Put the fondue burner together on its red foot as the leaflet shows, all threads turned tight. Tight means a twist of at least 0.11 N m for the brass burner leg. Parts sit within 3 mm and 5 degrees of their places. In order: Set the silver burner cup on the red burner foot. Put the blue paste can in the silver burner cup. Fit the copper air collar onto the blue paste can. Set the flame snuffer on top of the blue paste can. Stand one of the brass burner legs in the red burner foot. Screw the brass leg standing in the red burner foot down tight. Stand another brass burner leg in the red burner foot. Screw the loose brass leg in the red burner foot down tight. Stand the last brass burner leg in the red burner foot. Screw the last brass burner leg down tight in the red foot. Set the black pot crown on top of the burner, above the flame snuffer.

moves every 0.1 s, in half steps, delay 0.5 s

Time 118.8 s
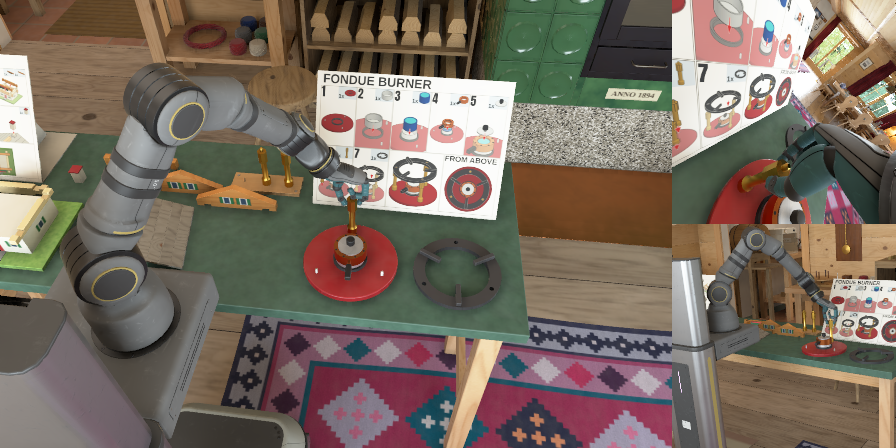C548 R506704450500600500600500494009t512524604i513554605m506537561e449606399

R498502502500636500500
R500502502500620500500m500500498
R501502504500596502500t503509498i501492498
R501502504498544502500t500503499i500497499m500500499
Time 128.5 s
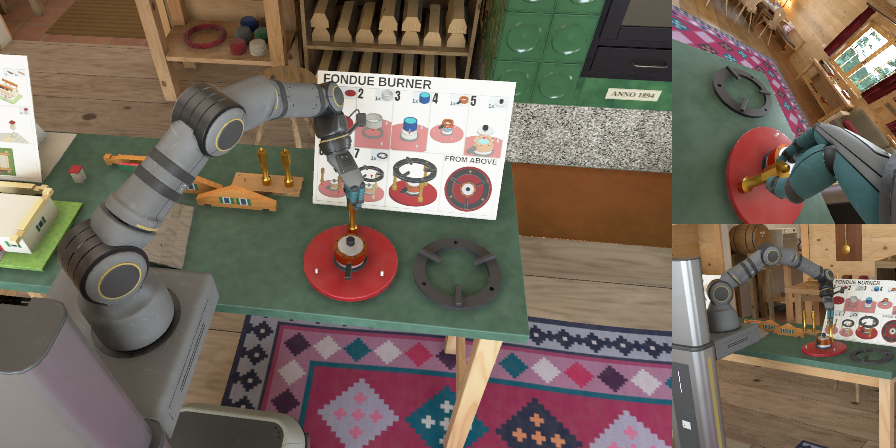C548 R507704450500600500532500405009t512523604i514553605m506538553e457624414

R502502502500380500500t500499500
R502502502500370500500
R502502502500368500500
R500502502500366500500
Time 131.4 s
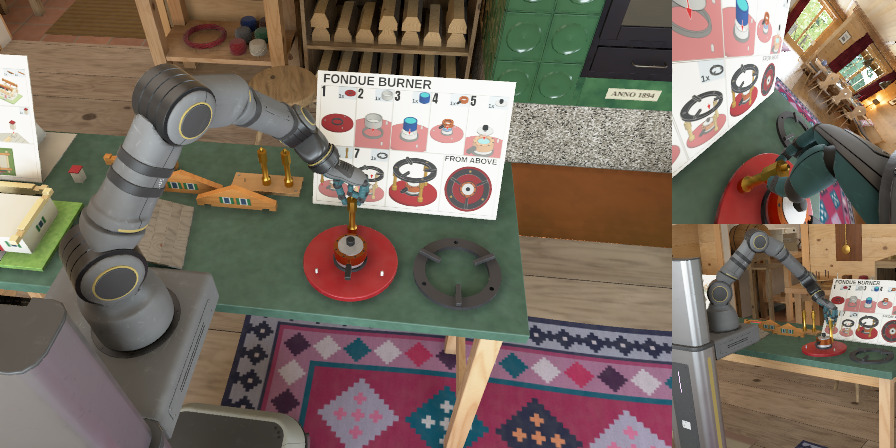C548 R507704450500600500596500472008t511525604i514552605m506538553e451609403

R500502500498580502500t510518494
R500502500498566502500t511522492i503480492
R500502502500544500500t511524491i502477490
Rt512527489i503474488
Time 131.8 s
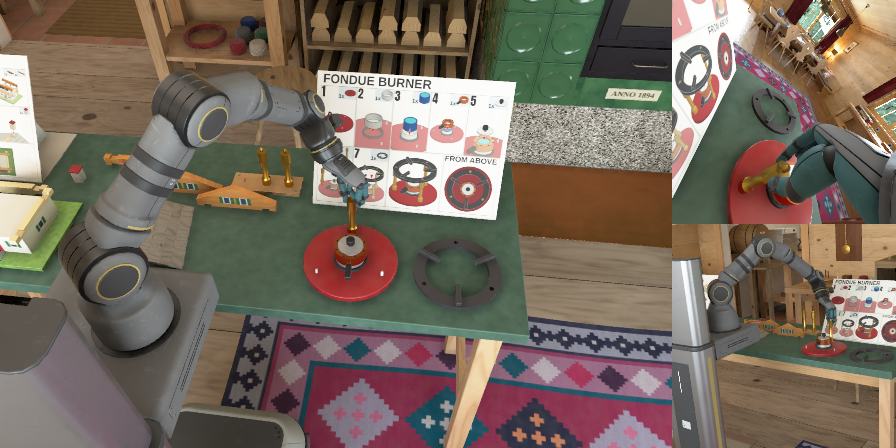C548 R507704450501600500573500431008t509525604i514552605m506538553e454616409

R500502502t513528488i503473486m500500501
hold
Ri504474487
hold
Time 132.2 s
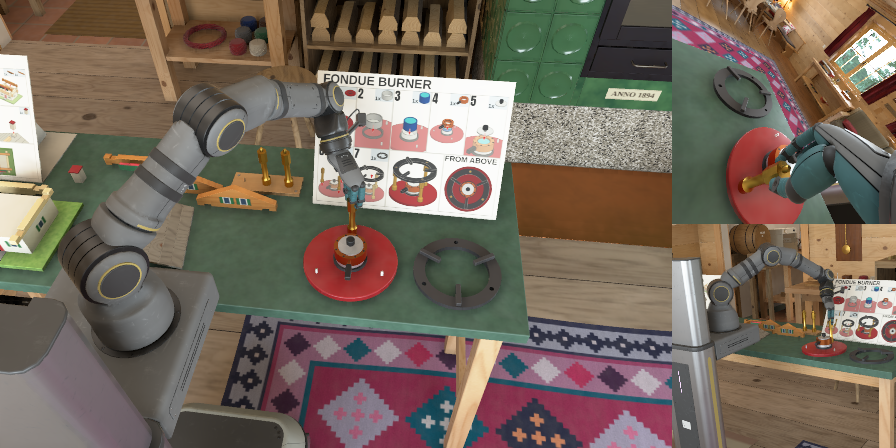C548 R507704450500600500537500407008t508525604i515552605m506538552e457625414

Rt515529487
hold
hold
R502502502500500500500
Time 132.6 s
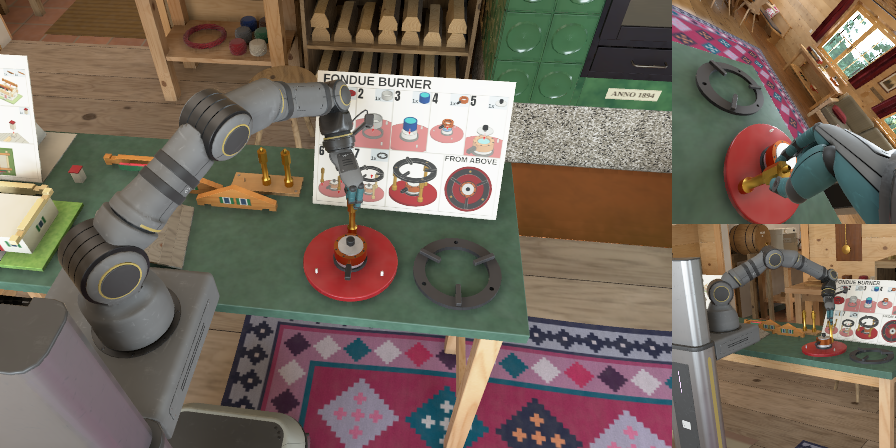C548 R507704450501600500527500404007t507525604i514551605m506538553e458628415

hold
Rt516529487i505475488
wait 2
R502502502
Rt517530486
hold
Rt513522492i503482493
R500502502500496502500t504506499i501494499
R500502502500492502500t500499500i500501500
R500502502500490502500t500499500i500501500
R501504504500488500500t500498500i500501500
Rt500498500i500501500
R502504502500494500500t501494500i500505499m500499502
Rt503496500i500506499m500499505
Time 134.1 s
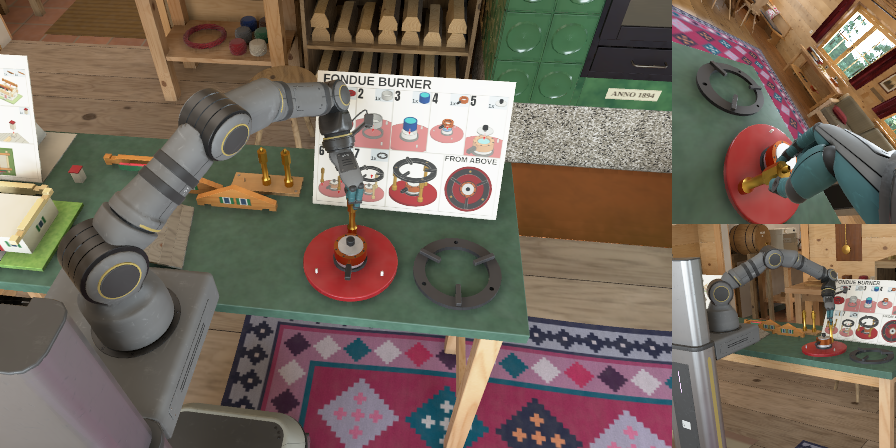C548 R507704450501600500528500404009t508524604i513553605m506538553e458628415

R504502501t504497501
Ri500502500m500500505
Rt502500500m499500505
Ri500499501
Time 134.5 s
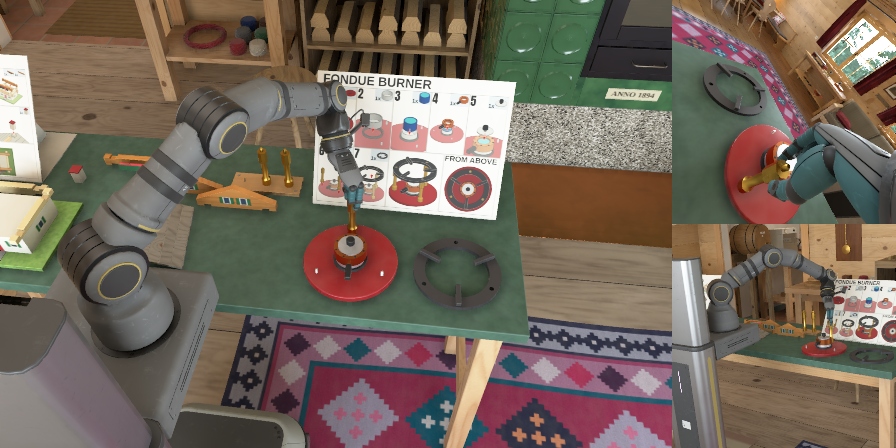C548 R507704450500600500533500406013t508522604i513556606m506538553e458626415

Rt501501500
Rm500500501
hold
hold
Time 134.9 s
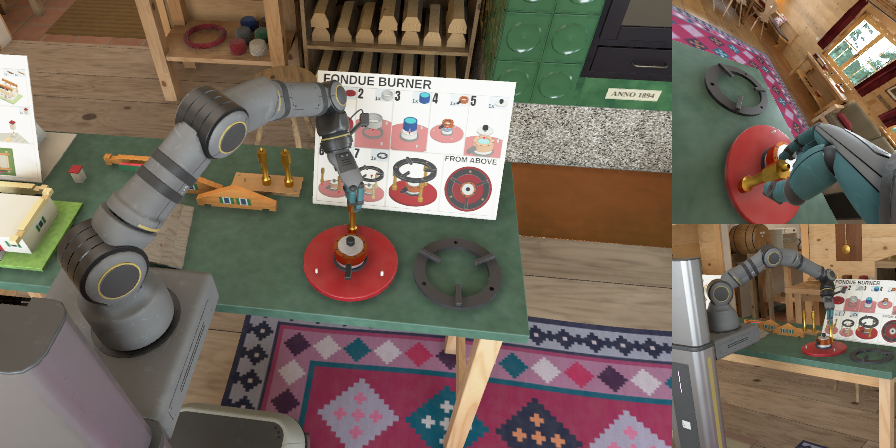C548 R507704450500600500534500406019t511518605i513561605m506537559e458626415

hold
hold
R502504502
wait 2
R504500501500498500500
R502482502500494500500
R499460504500490500500
R483434516500480502500
R465418531500472502500t500499500i499501500
R439426552500468502500
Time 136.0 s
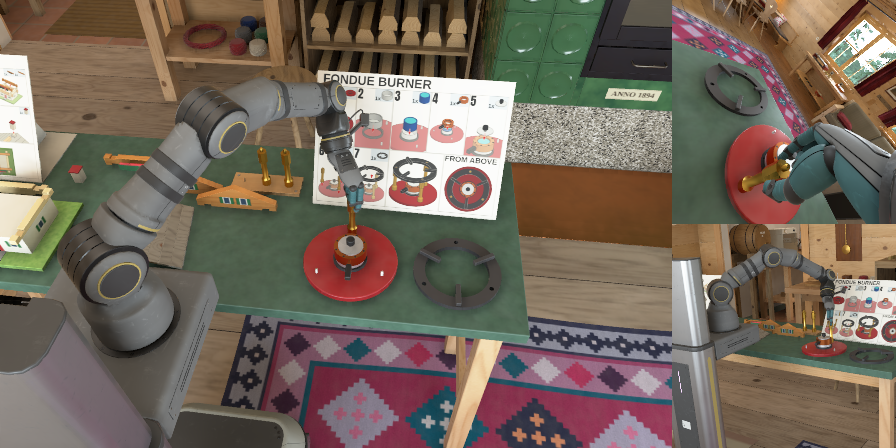C548 R507704450500600500534500406017t512519605i513560606m505537562e458626415

R416442571498466500500i500501500
R400462584498466500500t500499500
R393474590500466500500t500499500i500501500
R389484590500466500500
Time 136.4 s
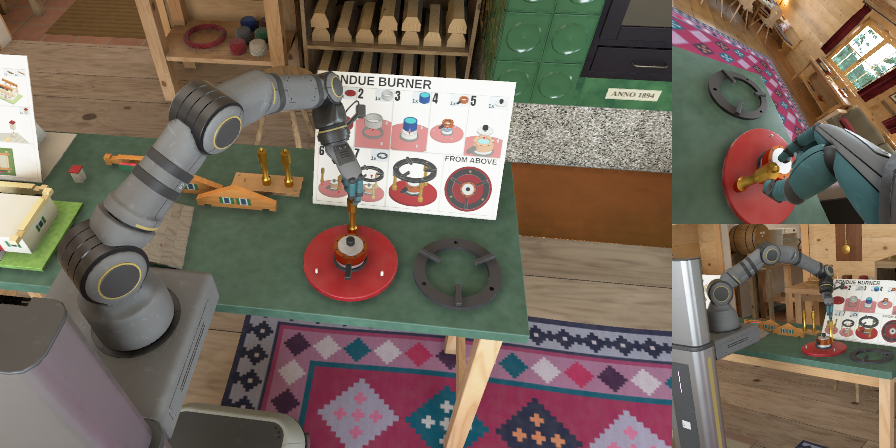C548 R505697451500600500539500408017t512519605i513560606m505537562e456623413

R389492590500466500500t501498500i500501500
R387500593500468502500
R387508591500468502500i500501500
R391516590500470502500t500499500
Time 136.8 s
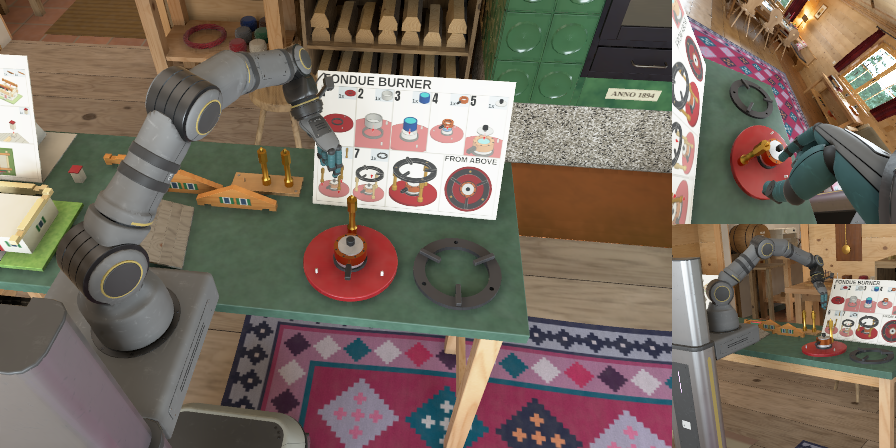C548 R493688461500600500555500417019t512518605i513561606m505537562e450617414

R398524583500472500500i500501500
R412534570500474500500
R431540556500474500500
R456538537500478502500
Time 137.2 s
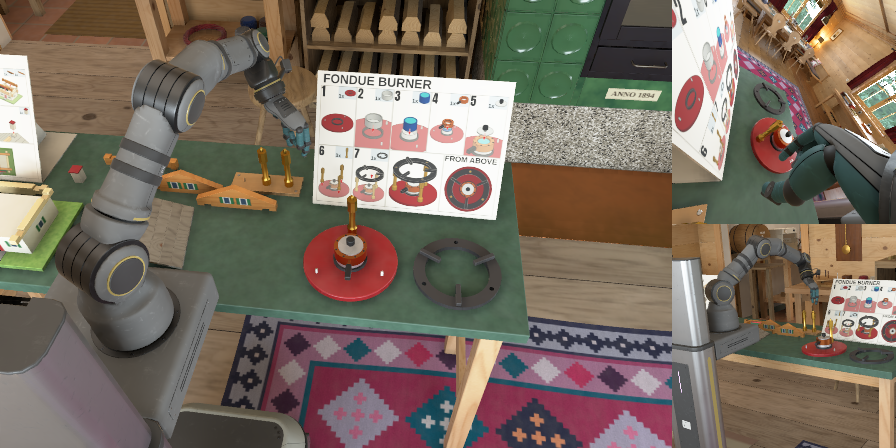C548 R475686475500600500569500428021t513516605i513562606m505537562e443616418

R477534521500482502500
hold
R498514502
hold
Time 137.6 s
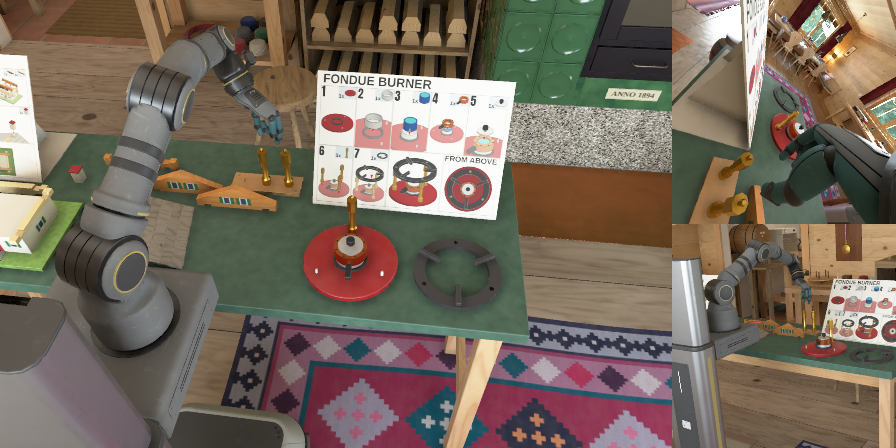C548 R460690488500600499579500439022t513515605i513563606m505537562e437621425

hold
hold
R502502500
hold
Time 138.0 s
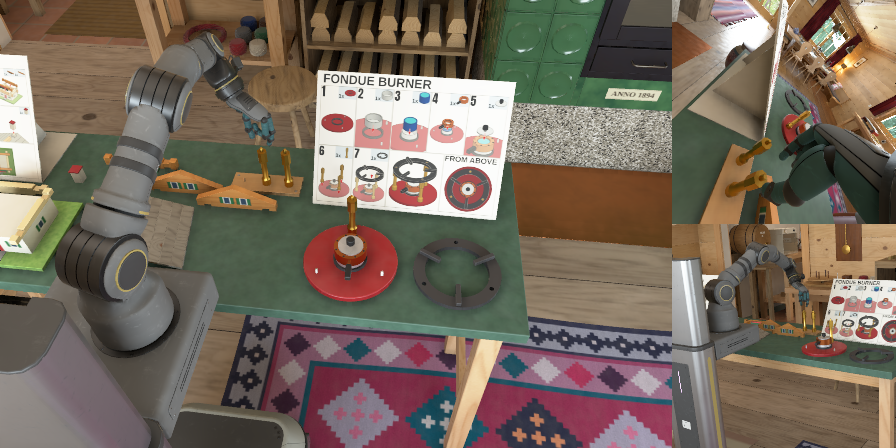C548 R456694491500600499584500446022t513515605i513563606m505537562e435624428

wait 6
R502502498
hold
hold
hold
R502520500502500500500
R502536500
R502552500
R502558500
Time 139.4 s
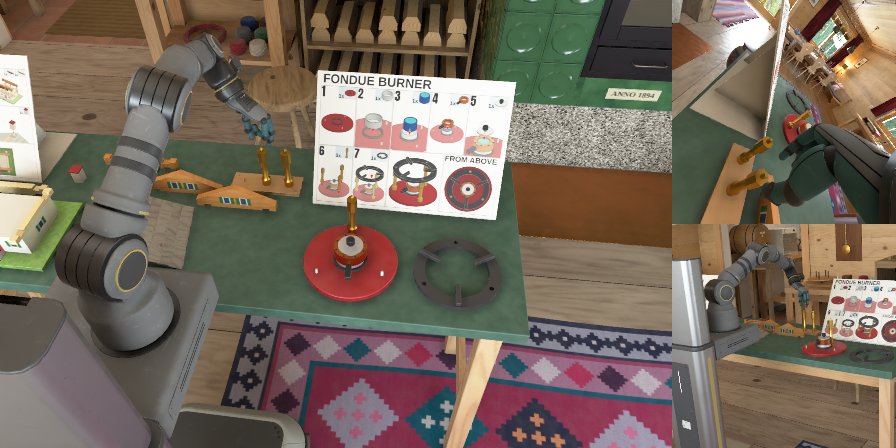C548 R455694491500600500585500447022t513515605i513563606m505537562e435624428

R502554500
R502542500
R502528500
hold
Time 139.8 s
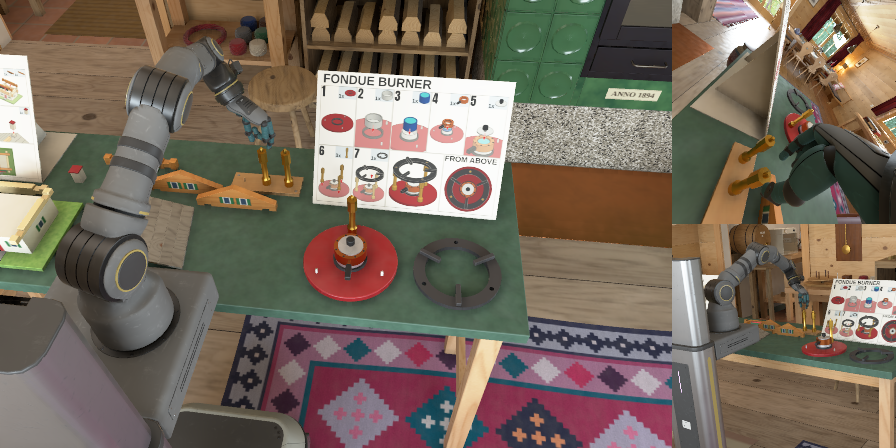C548 R455697491500600500584500446022t513515605i513563606m505537562e435624428

hold
R502504500500502500500
hold
hold
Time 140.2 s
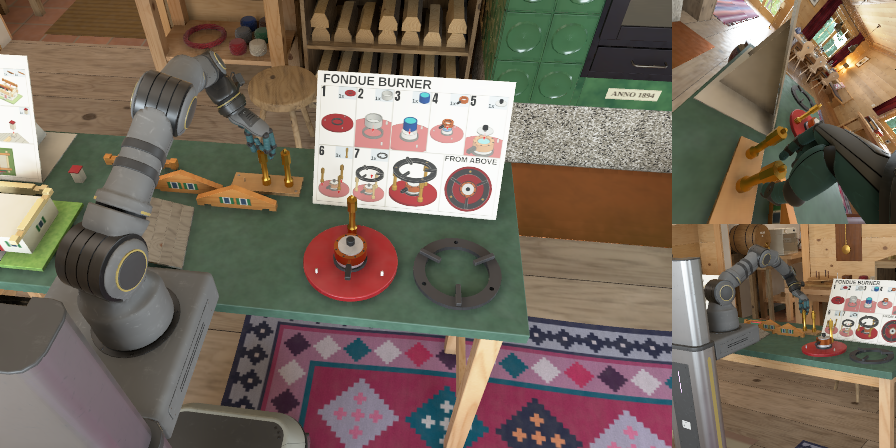C548 R455705491500600500585500447022t513515605i513563606m505537562e436628430

R502502498500500500500
hold
hold
hold
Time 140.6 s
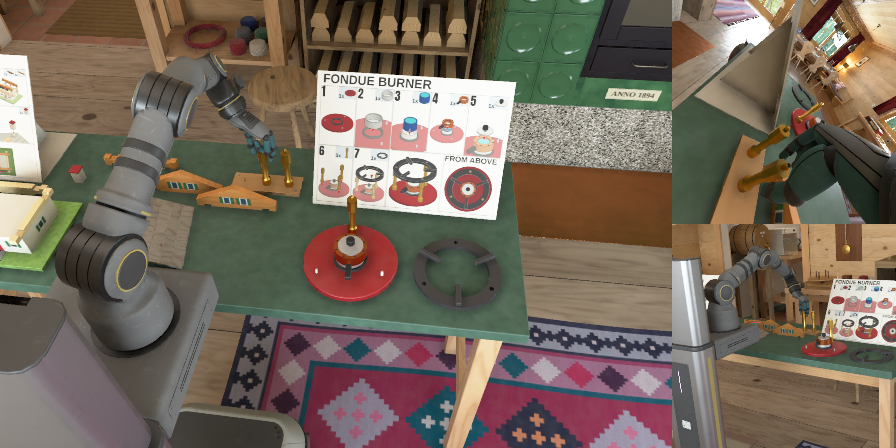C548 R455706491500600500584500446022t513515605i513563606m505537562e436628430

Rt500503500i500496500
Rt500509500i500490500
Rt500512500i500488500
Rt500504499i500495499
Rt501507498i501492497m500500498
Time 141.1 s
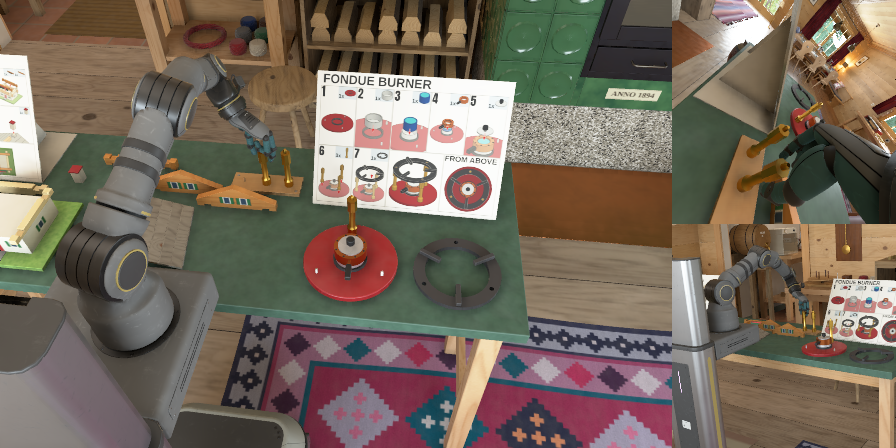C548 R455706491500600500584500446022t513515605i513563606m505537562e436628430

Rt501511497i502488496m500500497
Rt501513497
Rm500500497
hold
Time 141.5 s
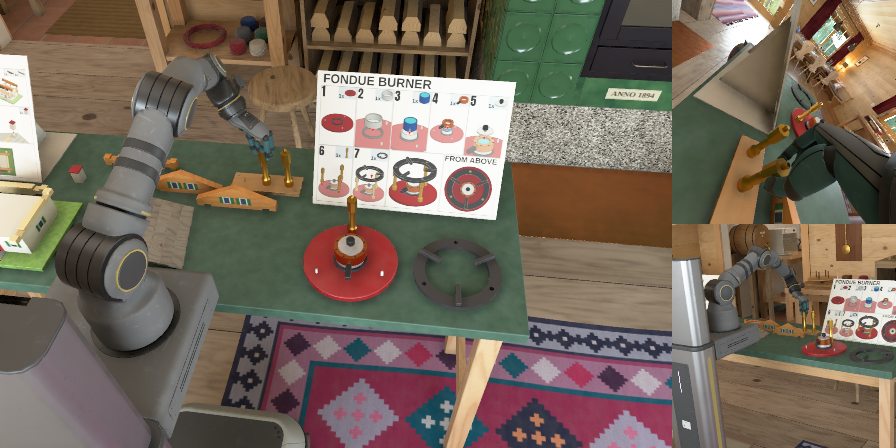C548 R455706491500600500584500446010t513523605i513555606m505537562e436628430

Rm500500497
hold
hold
R502480500500498500500m500500498
R504452497500496500500
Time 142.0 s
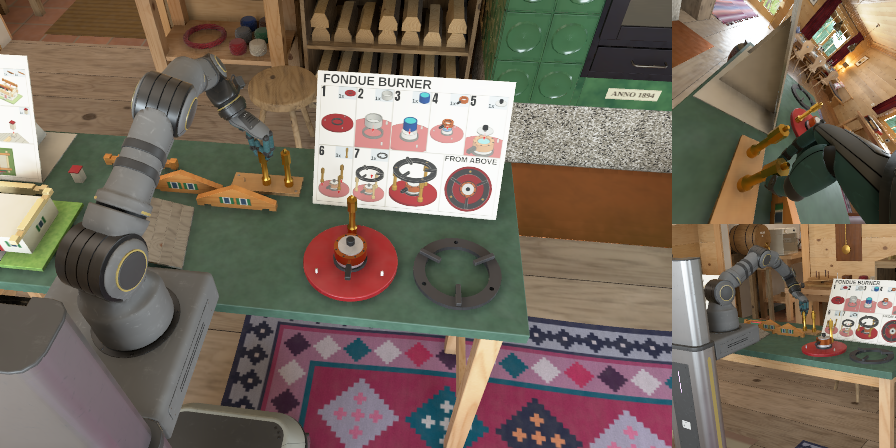C548 R455706491500600500584500446009t513524604i513553605m505537558e436628430

R506416487500492500500
R510388469500488500500m500501498
R517380442500486500500
R525388416500484500500
R534414388500484500500
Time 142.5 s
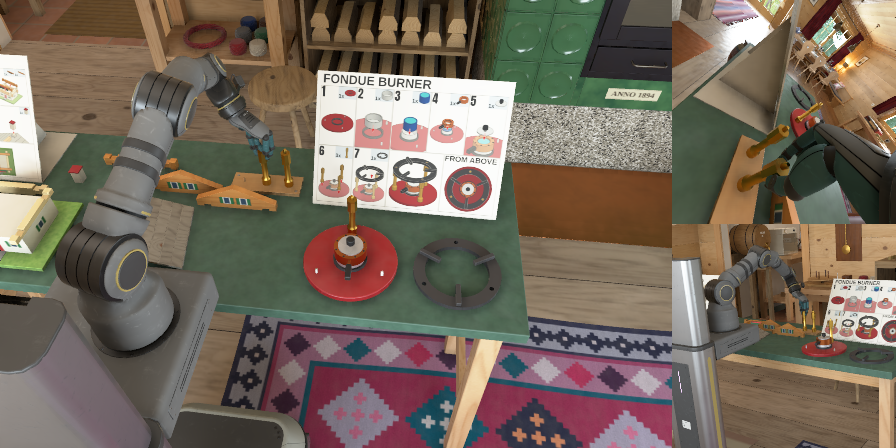C548 R455705491500600500584500446009t513524604i513553605m505537555e436628430

R538440369498484500500
R544462355498486500500
R547474351498486500500
R553482351498488500500
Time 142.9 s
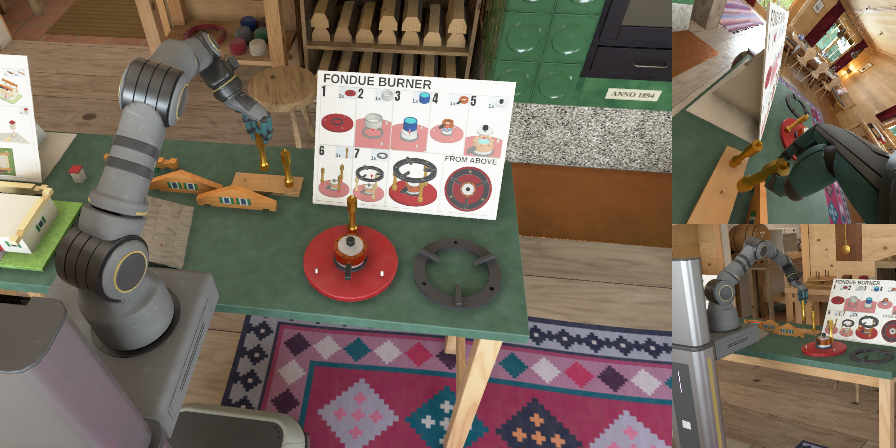C548 R457689486500600501587500452009t513524604i513554605m505538553e436618423

R562488354498488500500
R577492361498488500500
R591496371498486500500
R606502386498486500500
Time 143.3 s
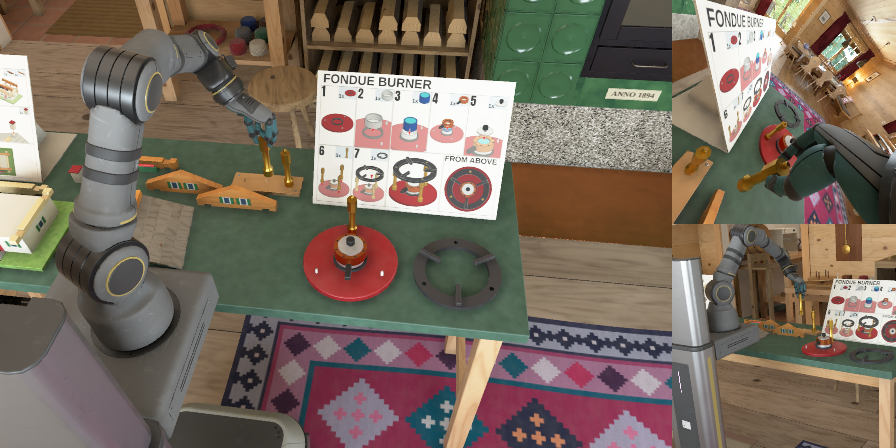C548 R462679467500600501591500459009t513524604i513554605m505538553e434602405

R619508400498484500500
R631512418500486500500
R640518433500486500500
R646526446500486500500
